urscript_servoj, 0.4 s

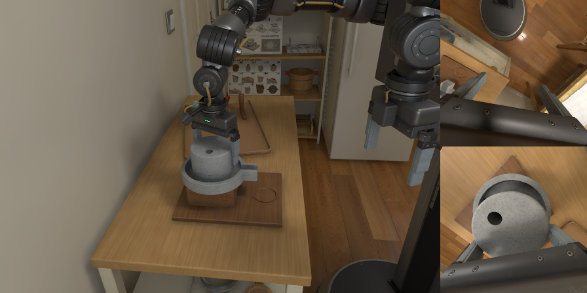R joints 99 9 -117 73 -68 16 -65, 606 -125 133, 0 0 -100, 65 -76 0, 108. L joints 135 25 -125 143 -51 15 -160, 351 200 266, 0 0 -100, 0 100 0, 110. Torso joints 799. Camera 741 632 605, -16 -85 -51, -97 22 -5
servoj([1.7300, 0.1510, -2.0356, 1.2703, -1.1882, 0.2771, -1.1405]) # right
rq_move(5) # right
servoj([2.3634, 0.4399, -2.1858, 2.5011, -0.8882, 0.2646, -2.7858]) # left
rq_move(0) # left
set_torso([0.799])

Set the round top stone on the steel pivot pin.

servoj([1.7294, 0.1511, -2.0353, 1.2694, -1.1885, 0.2788, -1.1416]) # right
rq_move(0) # right
servoj([2.3629, 0.4392, -2.1858, 2.4997, -0.8883, 0.2652, -2.7864]) # left
